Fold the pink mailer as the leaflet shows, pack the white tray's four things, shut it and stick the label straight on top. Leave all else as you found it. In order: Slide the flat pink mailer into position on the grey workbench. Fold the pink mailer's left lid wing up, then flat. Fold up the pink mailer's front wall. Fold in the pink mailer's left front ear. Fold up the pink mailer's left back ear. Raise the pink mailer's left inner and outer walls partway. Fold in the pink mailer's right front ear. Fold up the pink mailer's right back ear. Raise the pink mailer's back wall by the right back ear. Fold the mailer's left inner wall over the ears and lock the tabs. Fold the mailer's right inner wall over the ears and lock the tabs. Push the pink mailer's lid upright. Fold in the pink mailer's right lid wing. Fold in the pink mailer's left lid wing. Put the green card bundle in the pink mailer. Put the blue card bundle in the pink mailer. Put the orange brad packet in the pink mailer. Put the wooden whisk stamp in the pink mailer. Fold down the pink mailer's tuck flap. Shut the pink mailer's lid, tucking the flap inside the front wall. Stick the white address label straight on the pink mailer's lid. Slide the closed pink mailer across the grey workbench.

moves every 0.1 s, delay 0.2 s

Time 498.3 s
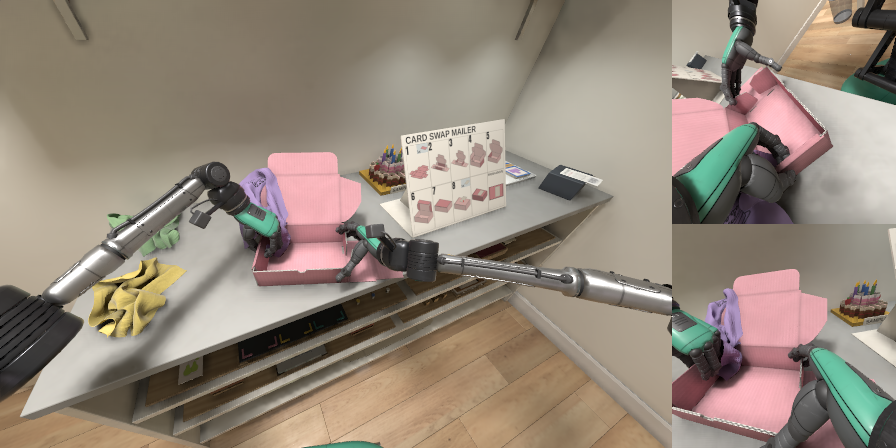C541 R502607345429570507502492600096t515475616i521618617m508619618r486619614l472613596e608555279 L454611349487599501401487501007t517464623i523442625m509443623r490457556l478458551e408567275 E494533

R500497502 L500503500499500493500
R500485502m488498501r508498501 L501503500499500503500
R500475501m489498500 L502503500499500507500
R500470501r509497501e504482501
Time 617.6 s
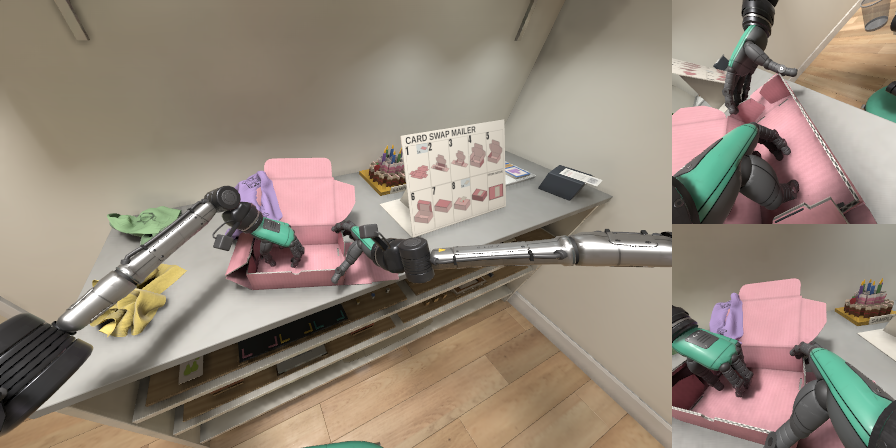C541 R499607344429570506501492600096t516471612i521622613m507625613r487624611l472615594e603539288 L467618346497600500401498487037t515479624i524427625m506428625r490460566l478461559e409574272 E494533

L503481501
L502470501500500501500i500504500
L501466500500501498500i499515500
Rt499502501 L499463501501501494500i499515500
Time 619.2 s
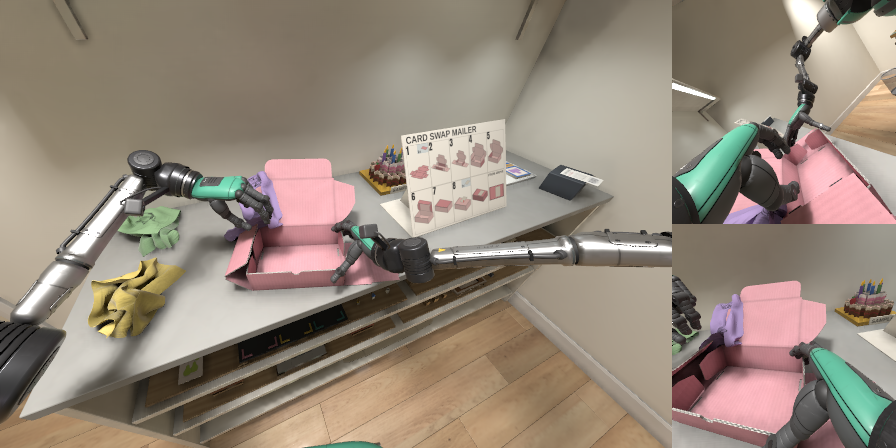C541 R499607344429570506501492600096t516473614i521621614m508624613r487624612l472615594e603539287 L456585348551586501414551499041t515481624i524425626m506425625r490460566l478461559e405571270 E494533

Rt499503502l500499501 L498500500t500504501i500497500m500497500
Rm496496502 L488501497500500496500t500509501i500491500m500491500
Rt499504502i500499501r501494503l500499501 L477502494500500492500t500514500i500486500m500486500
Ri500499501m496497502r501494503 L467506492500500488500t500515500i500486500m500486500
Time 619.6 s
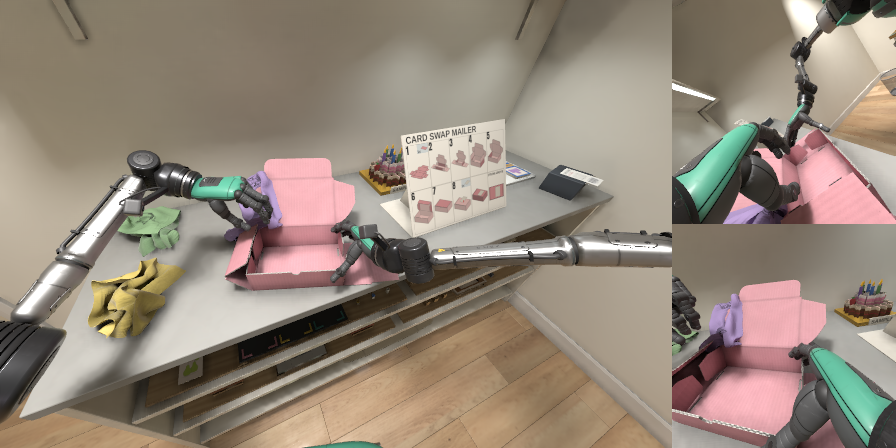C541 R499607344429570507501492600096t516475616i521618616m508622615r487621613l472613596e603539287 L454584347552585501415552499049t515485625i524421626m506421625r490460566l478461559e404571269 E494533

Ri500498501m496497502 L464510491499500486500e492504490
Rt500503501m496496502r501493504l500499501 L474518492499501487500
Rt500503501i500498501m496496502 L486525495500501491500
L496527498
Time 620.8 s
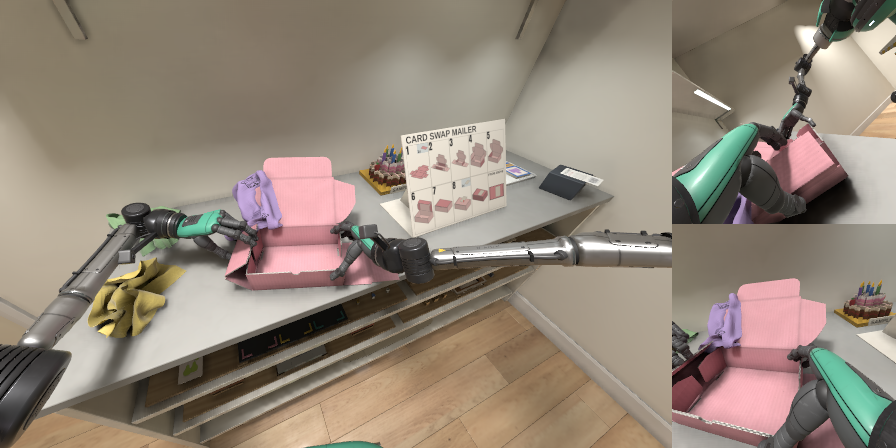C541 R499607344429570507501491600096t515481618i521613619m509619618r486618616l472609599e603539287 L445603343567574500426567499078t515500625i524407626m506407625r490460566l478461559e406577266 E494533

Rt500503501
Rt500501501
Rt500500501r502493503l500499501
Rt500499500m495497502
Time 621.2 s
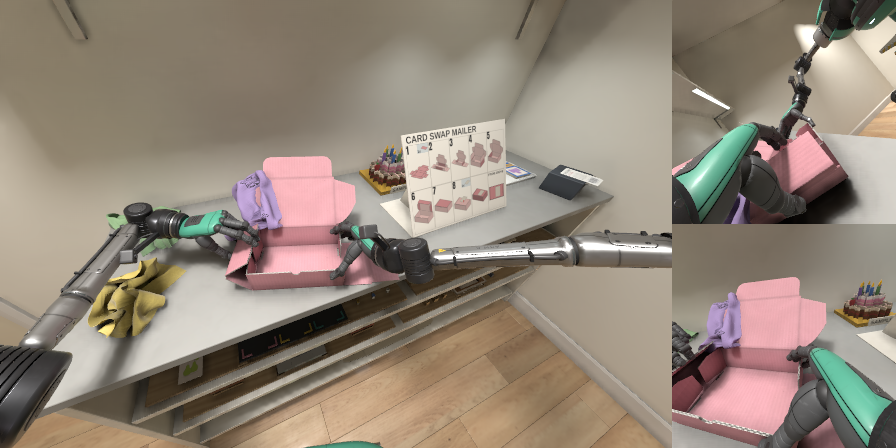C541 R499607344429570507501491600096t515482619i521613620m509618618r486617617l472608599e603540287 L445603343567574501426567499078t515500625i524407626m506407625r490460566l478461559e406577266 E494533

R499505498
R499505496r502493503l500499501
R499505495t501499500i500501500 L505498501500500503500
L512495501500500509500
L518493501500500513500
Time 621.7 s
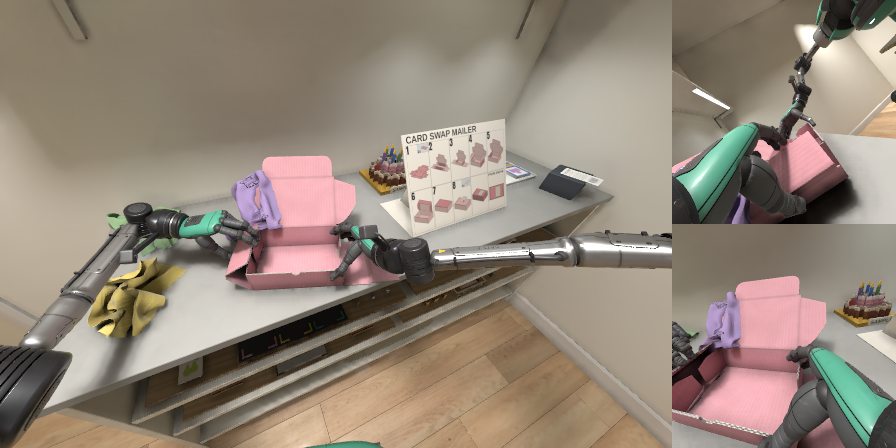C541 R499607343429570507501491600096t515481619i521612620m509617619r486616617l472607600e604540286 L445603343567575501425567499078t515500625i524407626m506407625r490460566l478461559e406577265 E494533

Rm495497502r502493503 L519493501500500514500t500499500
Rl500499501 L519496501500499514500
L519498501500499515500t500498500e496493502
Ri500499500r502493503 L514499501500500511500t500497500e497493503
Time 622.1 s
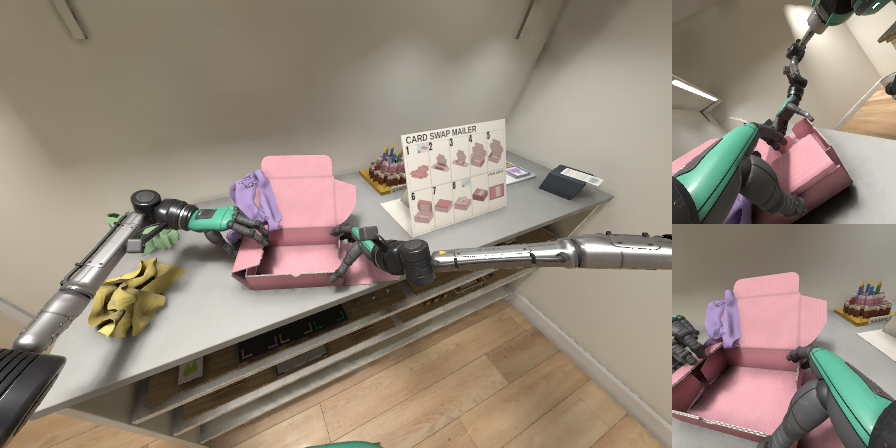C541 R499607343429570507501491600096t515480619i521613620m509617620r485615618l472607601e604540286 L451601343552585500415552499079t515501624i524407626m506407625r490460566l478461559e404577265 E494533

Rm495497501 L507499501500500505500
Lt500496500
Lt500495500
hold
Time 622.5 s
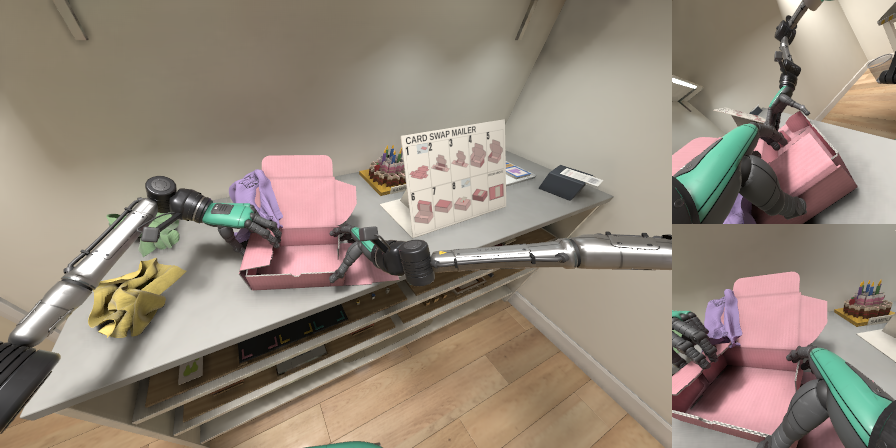C541 R499607343429570507501491600096t515480619i522612620m509617620r485614619l472606601e604540286 L455601344540592501408540499080t515502624i524407626m506407625r490460566l478461559e403575266 E494533

hold
Lt500496501
hold
hold
Lt499495501
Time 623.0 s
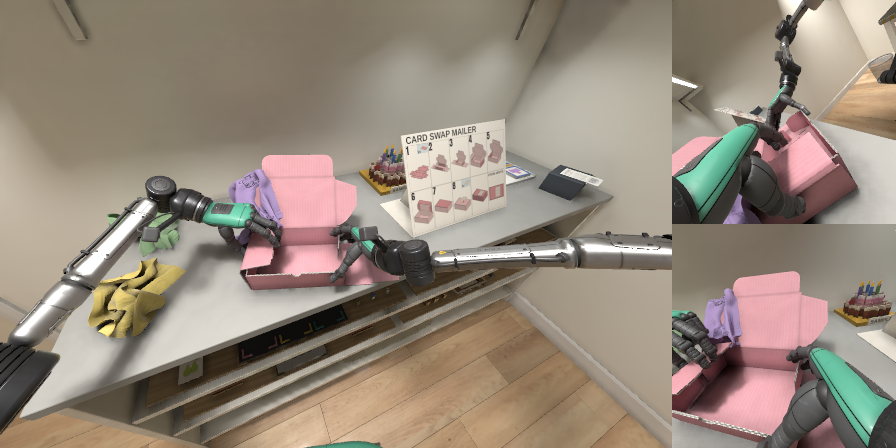C541 R499607343429570507501491600096t515480619i522612620m509616620r485614619l472606601e604540286 L455601344541591501409541499079t515501624i524407626m506407625r490460566l478461559e403575265 E494533

hold
Lt499495500
R500504499498500500500
R500504499499500500500
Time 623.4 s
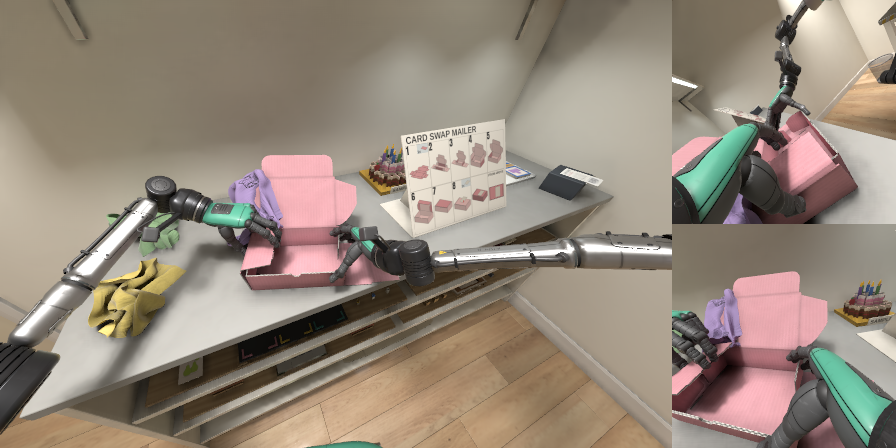C541 R499607343429570507501491600096t515480619i522612620m509616620r485614619l472606601e604540286 L455601344541591501409541499078t515500625i524407626m506407625r490460566l478461559e403575265 E494533

hold
R499503500499499501500
hold
hold
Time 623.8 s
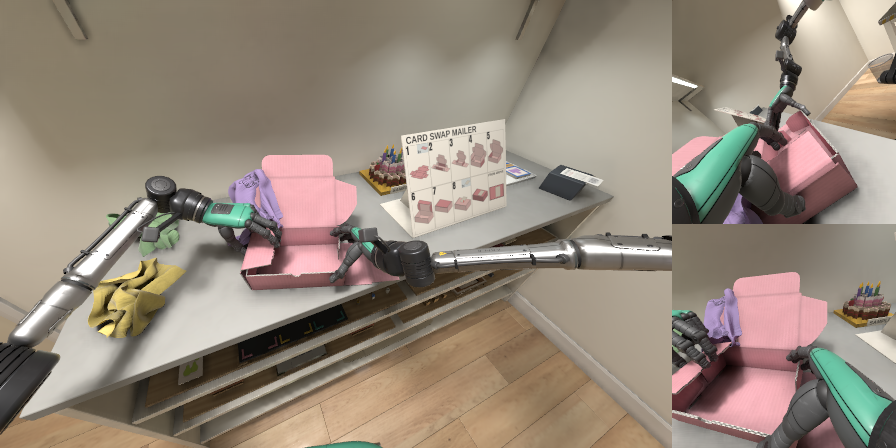C541 R499607343430571508501490600096t516480619i522612620m508616620r485614619l472606601e604540286 L455601344541591501409541499077t515499624i524407626m506407625r490460566l478461559e403575265 E494533

Lt499497501
hold
hold
hold
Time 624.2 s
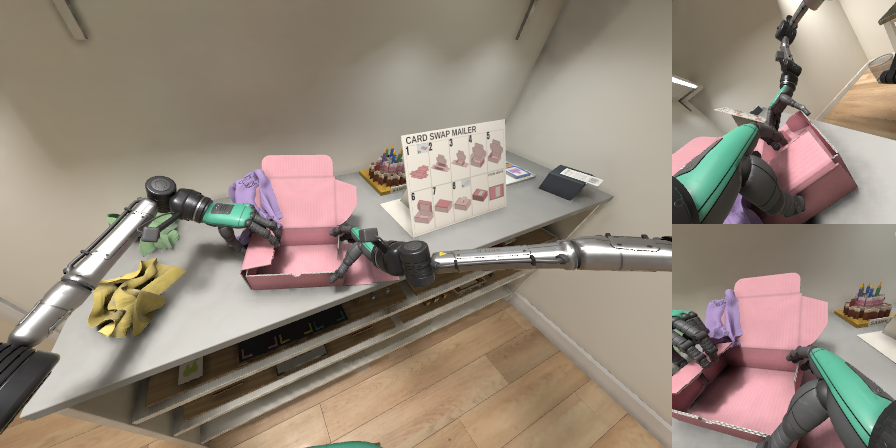C541 R499607343430571508501490599096t516480619i521612620m508616620r485613619l472606601e604540286 L455601344541591501409541499078t515500625i524407626m506407625r490460566l478461559e403575265 E494533

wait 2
R500503500499500501500 Lt500496500
R500502500500500501500
hold
R499502500
Lt499497500
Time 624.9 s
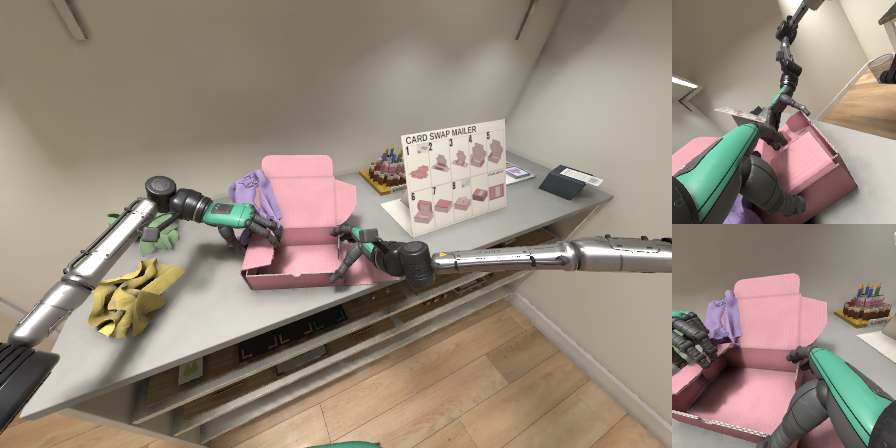C541 R499607343429570509501489599096t516480619i521612620m508616621r484613620l472606601e604541286 L455601344541591501409541499077t515499625i524407626m506407625r490460566l478461559e403575265 E494533

hold
hold
L499501500500500502500t500499500i500504500m500506500
R500504499 L497502500500500504500i500509500m500511500
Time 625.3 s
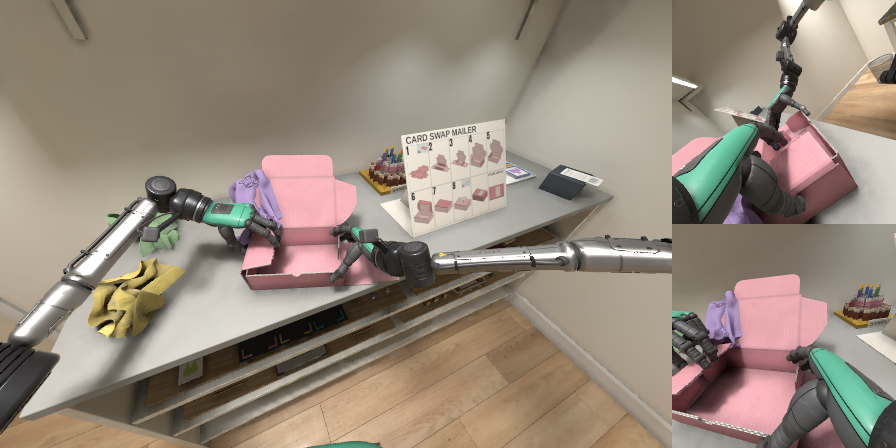C541 R499607343429570509501489599096t516480619i521612620m508616621r484613620l472606601e604541286 L455601344541591501409541499077t515500624i524407626m506407625r490460566l478461559e403575265 E494533

L495502500500500505500t500499500i500510500m500512500
L496502501500500506500t500499500i500510500m500505500
L500502501500500511500t500488501i500499500
L505503501500500516500t501469499i499505500m500508498r500500497l501500498
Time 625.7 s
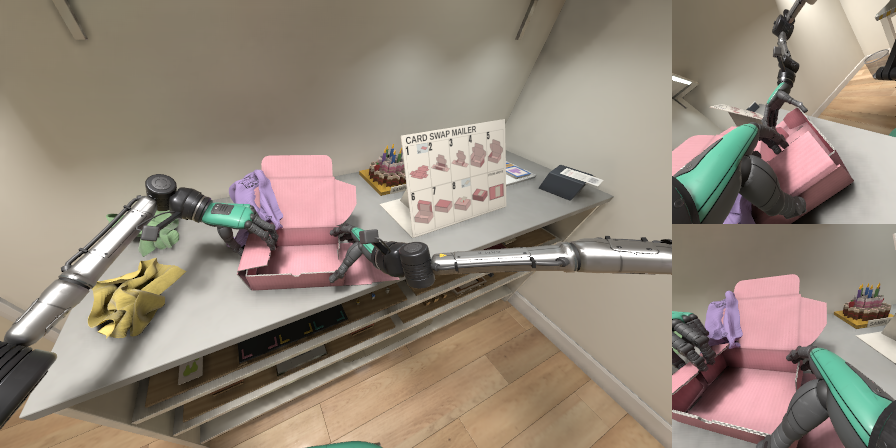C541 R499607343429570509501489599096t516480619i521612620m508616621r484613620l472606601e604541286 L454602344534594501406534499069t516501624i524417626m506418626r490460566l478461559e403574266 E494533

L507503501500500519500t502454493i498514498m499517495
L508503500500500520500t502454492i498520498m499522494r500500497l501500497
L508503500500500520500t502455490i498523496m499525493r500500497
L508505501500500519500t503456489i499523496m500524493r500500497l501500498
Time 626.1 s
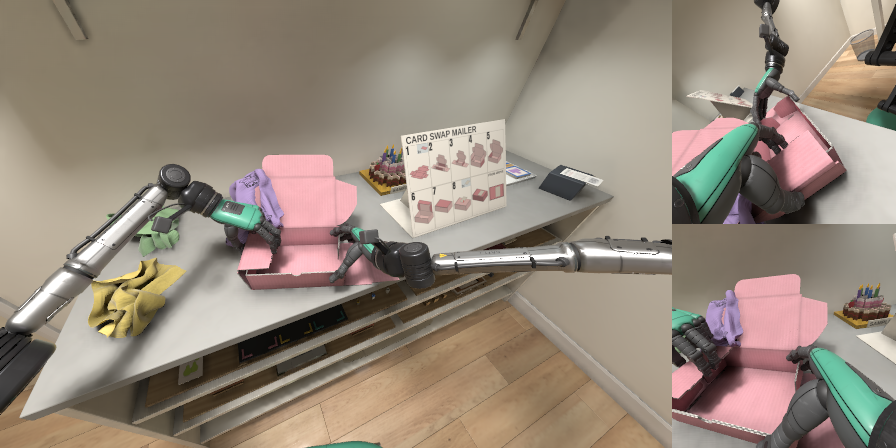C541 R499607343429570509501489599096t516480619i521612620m508616621r484613620l472606601e604541286 L455604344509600500400509499060t515493625i523417626m506418625r490460563l479461557e403570269 E494533

L506507501500500519500i499521496r500500497l500500498
L505509500500500520500r500500497l500500498
L505511500500500520500
Rt499498498i500504498m496502498r503505495l500509493 L504511500500500518500t502462492i498519497r500499497l500499498
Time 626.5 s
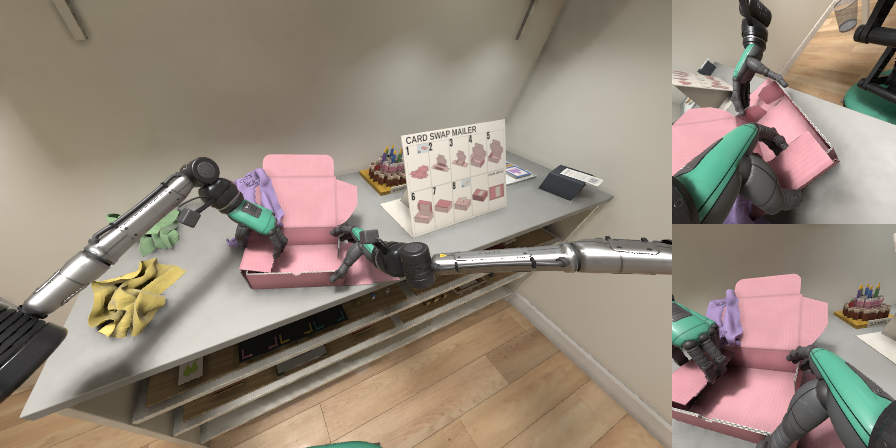C541 R499607343429570509501489599096t516480619i521612620m508616621r485613620l472606601e604541286 L456607344481598500402481499055t516489624i524419625m507420625r490460560l479461554e406567273 E494533

L503507500500500512500t501468494i499518498m499519495l500499498
Rt499501500i500499501m496497501r503494503l500498501 Lt500473496i499516498m499516496
Rm496494503l500493505 Lt500476497i499515498m499518495r500499499l500499499
Lt500478497i499514498m499517495l500499499
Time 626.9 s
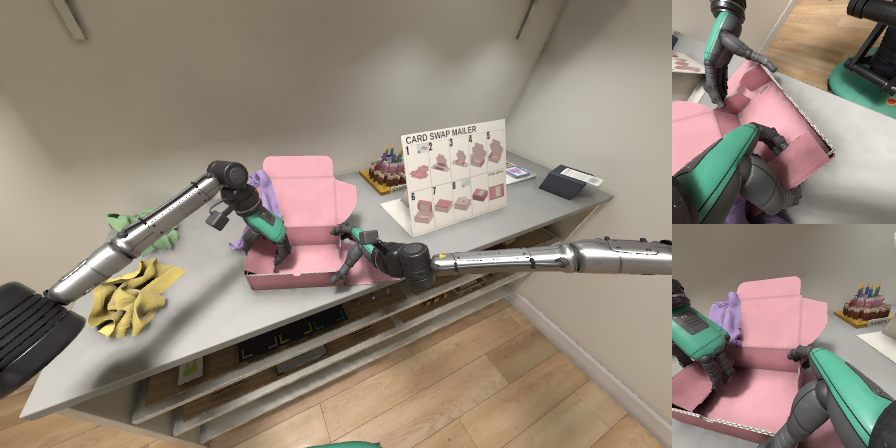C541 R499607343429570509501489599096t516478617i522615619m508619618r485617616l472612597e604541286 L456610344464593500407464499053t516487624i524419626m507419625r490459557l479460552e409566276 E494533

Lt501476497r499499499l500499499
Lr499499499
Lt501470495i498516498m499519495r500498499
Lt502467493i498518497m499520494
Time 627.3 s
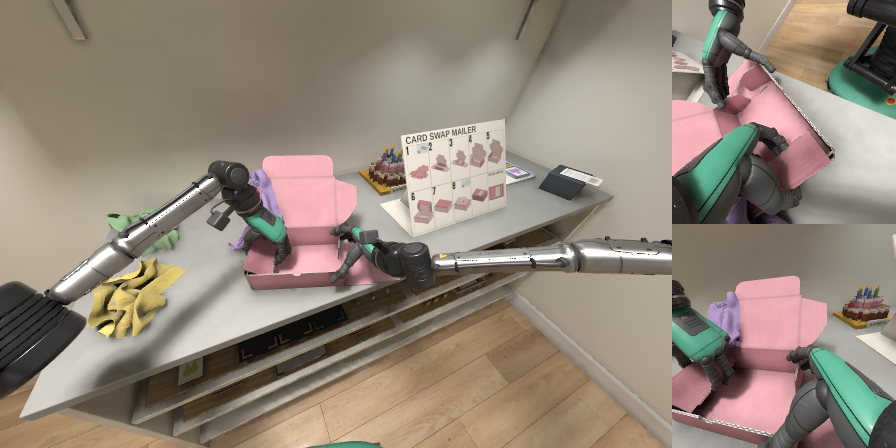C541 R499607343429570509501488599096t515479618i521612620m508616620r485614619l472606601e604541286 L456610344464593500407464499053t515488624i524419626m506420625r490458556l478458551e409566276 E494533

Lt502466493m500521494r500499500
hold
Lt502468494
hold
Lt501470494i499517497m499520494
L500500501t502467493i499519497m499521493
L497500501t502464492i499520497m499523493
L494500500t502463491i498521496
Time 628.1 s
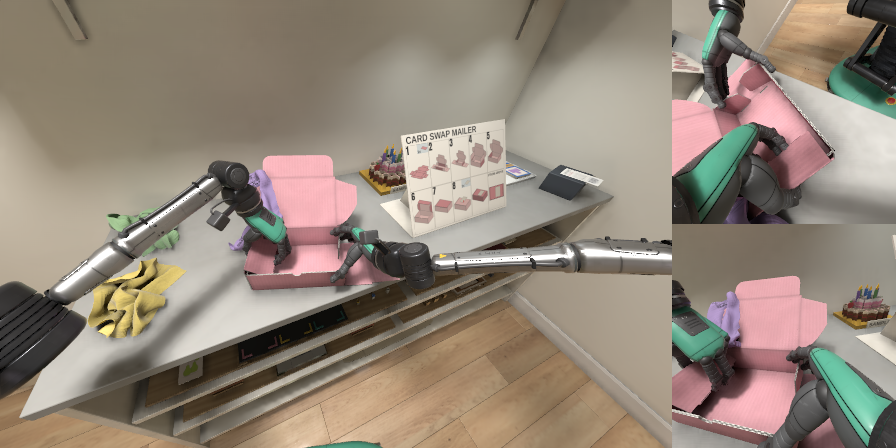C541 R499607343429570509502488599096t515479618i521612620m508616620r485614619l472605601e604541286 L456610344464593500407464499052t515487624i524419626m507420625r490457556l478458551e409566276 E494533

L493502500m499523492
L493504500
L494505500499500499500
L495505499499500498500
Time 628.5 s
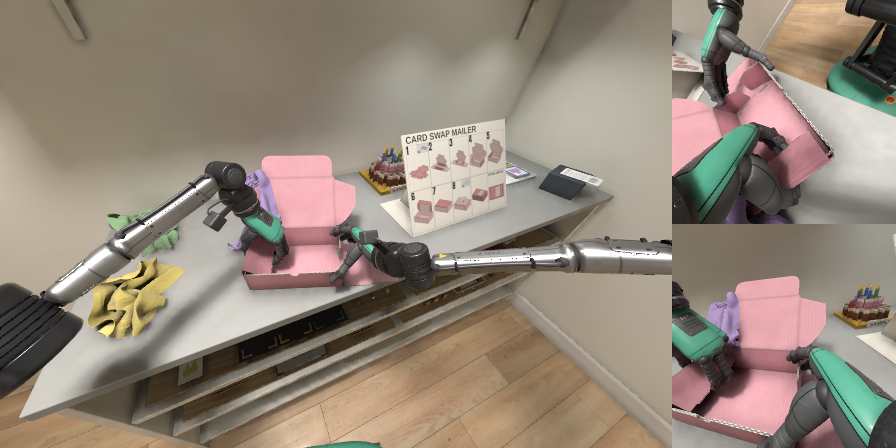C541 R499607343429570509501488599096t516479618i522612620m508615621r485613620l472605601e604541286 L454610344464593500407464499051t515485623i523419626m507419625r490457556l478458551e408566275 E494533

L496507499500500497500
L500505500t504467489i499522494m499525492
L501504501500500497500t504468488i499522494m499525492
L502504501500500497500t503468487i498520494m499523492
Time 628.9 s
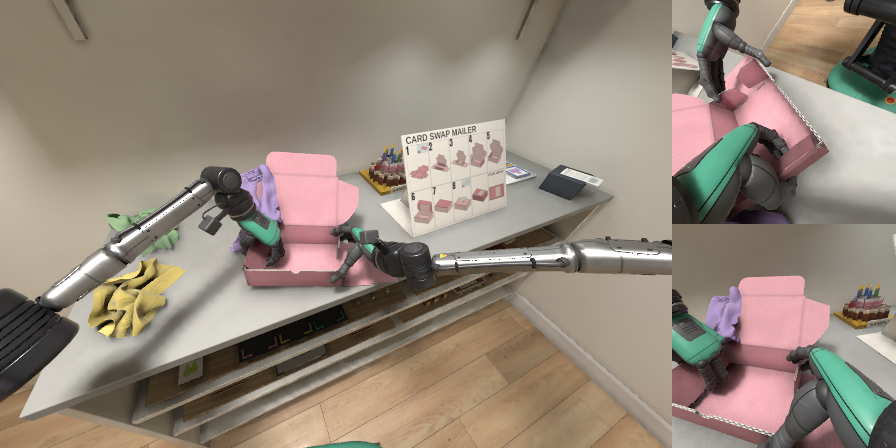C541 R499607343429570509501488599096t515479618i522612620m508615620r485612620l472605601e604541286 L452613344466594500406466499026t515472622i523432624m506432623r490457556l478458551e407567274 E494533

L502503500500500496500t503467487
L501502500
hold
hold
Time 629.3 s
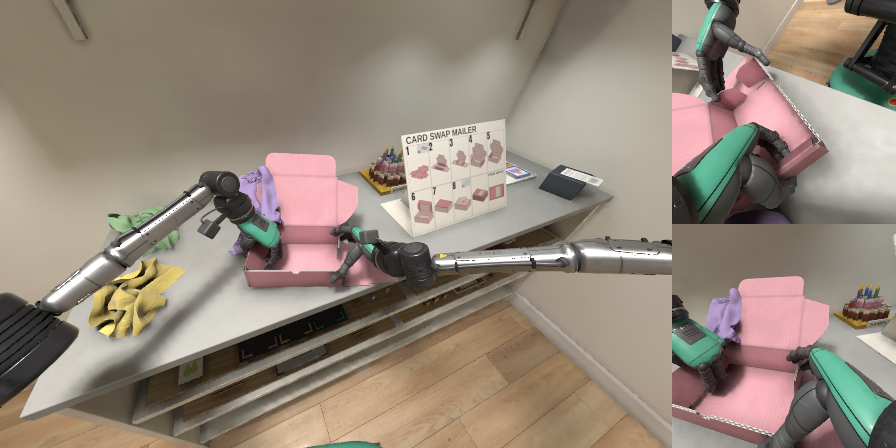C541 R499607343429570509501488599096t515479618i522612620m508615620r485613620l472605601e604541286 L453615344469595499405469499023t515473623i523434624m506436625r490457556l478458551e407568273 E494533

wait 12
L502502501
R499503499 L502505501
R500498499 L501504500
R500491499 Lt503466486i499516495
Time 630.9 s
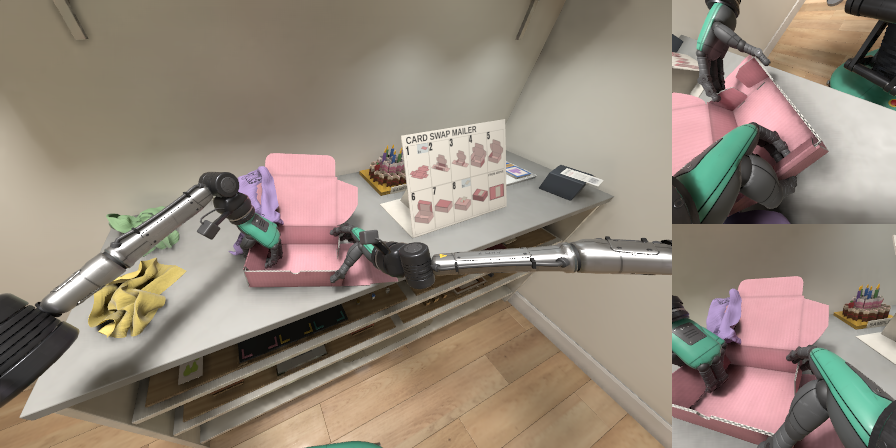C541 R499607343429570509501488599096t515479618i522612620m508616620r485613620l472605601e604541286 L453615344469595499405469499023t515473623i523435624m506436625r490457556l478458551e407568273 E494533

R500486499r503496501
R500483499t500499500r504502498l500505497
R501480498t500498499i500504498m499504498r502509494l500509493e502485498
R499476495e502481498 L500500500
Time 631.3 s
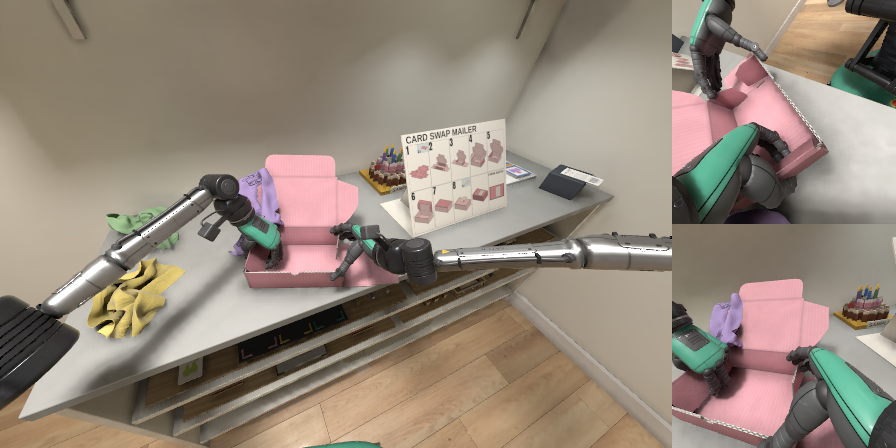C541 R499603343429570508501490599096t515480618i522612620m504613621r487609621l472606601e605538285 L453616344470595499405470499022t515473623i523435624m506436625r490457556l478458551e407569273 E494533

R495475488t499498499i500504498m500503498r500505497
R490477480t500498499
R488482477
R489487480
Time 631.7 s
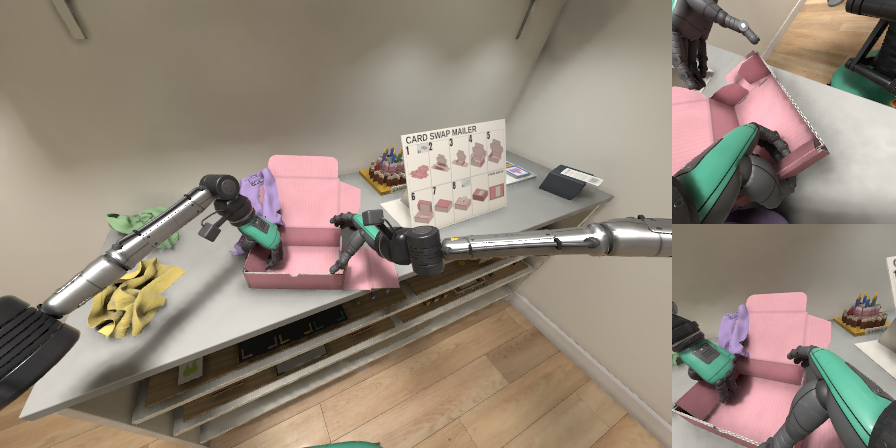C541 R498594339429570508501490599096t514478617i522616618m504617619r488618615l472611597e606531284 L453616344470595499405470499022t514473623i524435624m506436625r490457556l478458551e407569273 E494533

R493494488 Li498515496
hold
R499500499
hold
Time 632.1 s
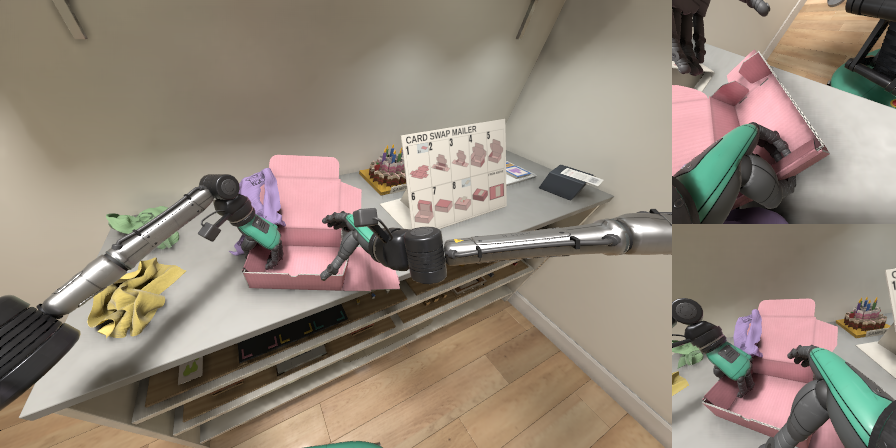C541 R494589333429570508501490599096t515477617i522617618m504617619r488618615l472611597e606530284 L453616344470595499405470499022t514473623i524435624m506436625r490457556l478458551e407569273 E494533

hold
hold
L500500499
Lt505466486i498515495m499520489
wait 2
Rt504502501i500501499
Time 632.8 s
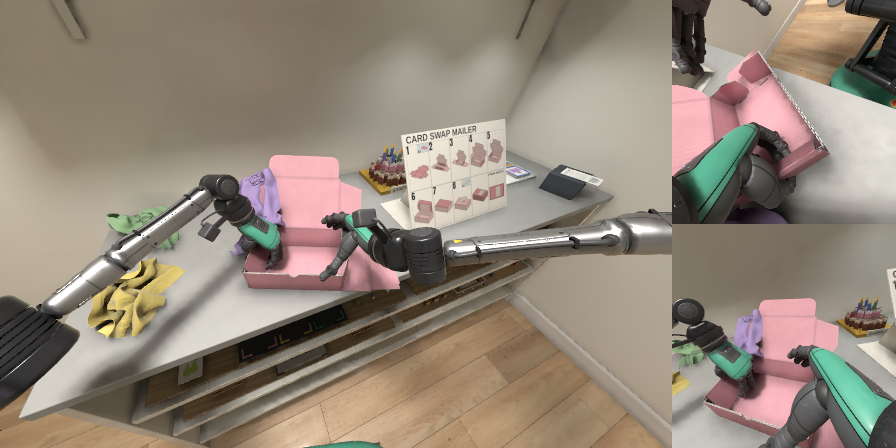C541 R494589333429570508501490599096t515477617i522617618m504617619r488618615l472612597e606531284 L453616344470595499405470499022t514473623i523435624m504436625r490457556l478458551e407569273 E494533

Rt530521506i501507496m500506499r500501499
Rt556552497i503517488m500514497r499508496l497505496
Rt557580478i504521484m500528489r497515492l494507494
Rt525592459m500527486r496521488l491508492 L500499500501500500500
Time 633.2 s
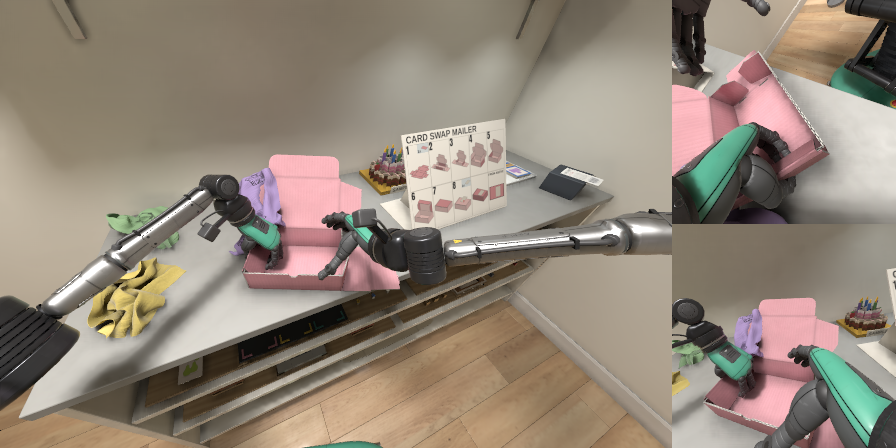C541 R494589333429570508501490599096t535488621i522622615m504621618r488619615l472612597e606531284 L453616343470595499405470499022t514473623i523435624m503436625r490457556l478458551e407569273 E494533

Rt489576460i502509492r496516489l491507492
Rt474546475i501505495r498508492
Rt487514494i500500499m501502498r499504495l497502498 L500500499500500500500
Rt493496506i494480517m500485512r500496503l499500499
